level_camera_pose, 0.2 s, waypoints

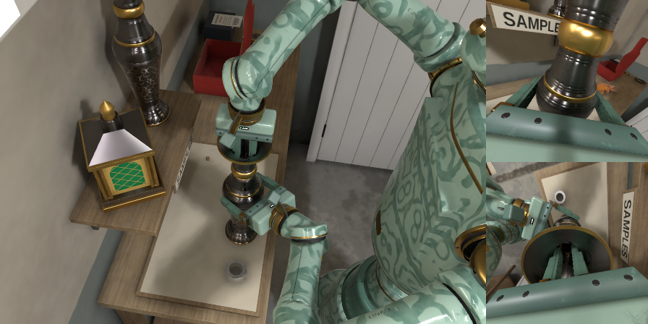R 19 675 555, 0 100 0, -99 0 16, 19. L 19 808 555, -64 24 73, 75 0 66, 99. Base. Camera 1816, 2 78 62, 100 -2 0
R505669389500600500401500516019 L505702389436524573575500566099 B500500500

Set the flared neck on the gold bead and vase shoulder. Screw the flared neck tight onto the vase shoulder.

R505669389500600500402500518009 L505702389434524571574500568110
